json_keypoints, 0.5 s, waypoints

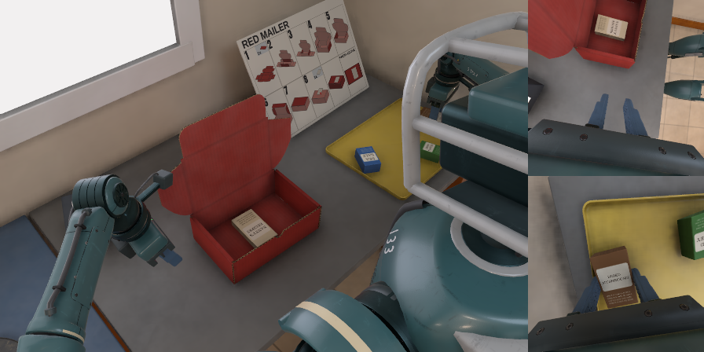R 475 -625 32, -2 -1 -100, -26 96 -1, 54. L 432 245 162, 0 -38 -93, -100 0 0, 28. Base. Camera -74 416 836, 57 -44 -69, -61 -79 -1
{"right": {"points": [477.2, -623.3, 152.0, 484.8, -660.0, 32.2, 465.4, -589.0, 31.8]}, "left": {"points": [432.3, 290.2, 273.7, 408.5, 245.1, 162.4, 456.3, 245.0, 162.5]}, "base": [0.0, 0.0, 0.000]}

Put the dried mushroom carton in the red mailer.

{"right": {"points": [476.8, -586.0, 219.1, 487.3, -618.0, 99.3, 462.3, -556.6, 99.0]}, "base": [0.0, 0.1, 0.000]}
